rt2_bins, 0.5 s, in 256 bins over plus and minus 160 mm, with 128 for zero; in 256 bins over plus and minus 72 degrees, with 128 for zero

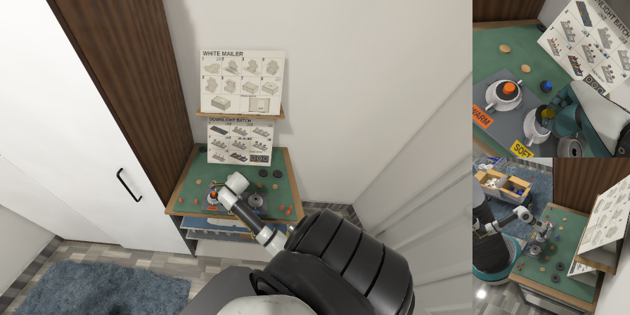R 420 -376 85, 1 0 -100, 79 -61 0, 7, tips 16 32 124, 17 61 126, 6 45 63, -10 42 56, -22 41 51. Base. Head -43 42. Camera 52 -62 754, 54 -50 -67, -68 -73 0

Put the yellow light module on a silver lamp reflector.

0 122 126 124 129 128 128 255 128 128 128 128 128 128 128 128 128 128 128 128 128 128 128 128 128 128 128 128
